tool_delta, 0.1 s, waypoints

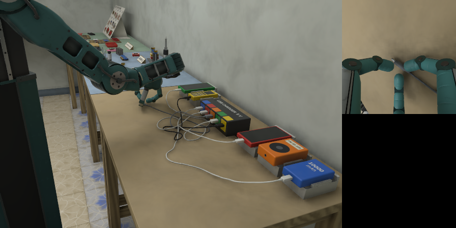R -105 433 1081, -30 92 24, 72 38 -58, 21, tips 0 -19 137, 16 9 137, -16 9 137. Base. Camera 1296, 1 41 91, 100 -2 0

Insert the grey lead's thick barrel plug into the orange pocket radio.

R499501505500500500501t500500500i499500500m500500500 B500500500
